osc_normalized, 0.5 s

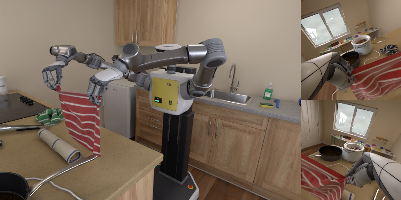R 749 -261 1190, 12 36 -92, 99 0 13, 0, tips 17 42 136, 26 55 136, 7 54 136, -11 51 131. L 747 73 1191, 12 -26 -96, -99 0 -13, 0, tips 18 -46 132, 25 -60 135, 7 -59 134, -11 -56 132. Base. Camera 1162 657 1400, -77 -58 -28, -61 79 4

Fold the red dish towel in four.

[-0.116, -0.001, -0.217, -0.016, -0.024, -0.003, 0.99, 0.000, 0.000, 0.000, 0.000, 0.000, 0.000, 0.000, 0.000, 0.000, 0.000, 0.000, 0.000, -0.123, -0.001, -0.219, 0.006, -0.041, 0.000, 1.00, 0.000, 0.000, 0.000, 0.000, 0.000, 0.000, 0.000, 0.000, 0.000, 0.000, 0.000, 0.000, 0.000, 0.000, 0.000]
